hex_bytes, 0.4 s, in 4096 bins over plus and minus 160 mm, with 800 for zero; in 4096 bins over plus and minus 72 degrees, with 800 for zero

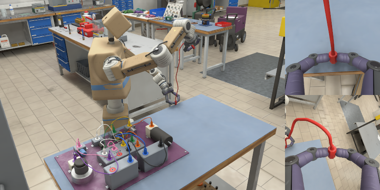R 297 457 1584, 27 58 77, 81 -57 15, 9, tips 0 -14 129, 0 12 130. L 207 886 1647, 50 57 -65, -82 7 -57, 9, tips 0 14 129, 0 -12 130. Base. Camera 906, -2 44 90, 100 4 0

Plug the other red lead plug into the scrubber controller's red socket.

4847D765A7A17608A9FFF800800800800800800A367E27647D77D5863FFF8007F38028008127F6800800800
